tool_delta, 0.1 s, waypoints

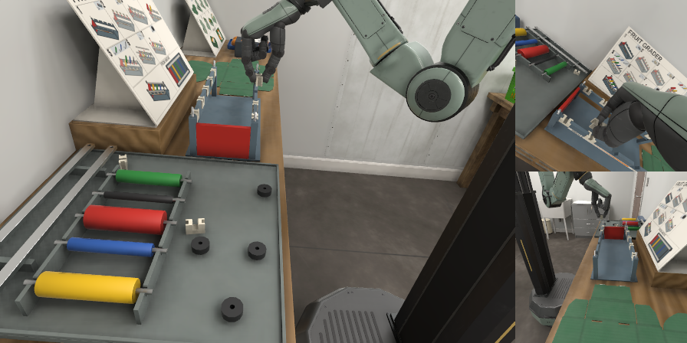R 23 226 750, 1 100 -1, -100 1 1, 0, tips 20 44 148, 22 71 150, 8 54 76, -14 51 68. Base. Camera 1268, 4 55 83, 100 -8 0

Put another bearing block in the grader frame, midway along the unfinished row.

R416505499499499504500t501510497i501490497m500499501r500500500 B501500500
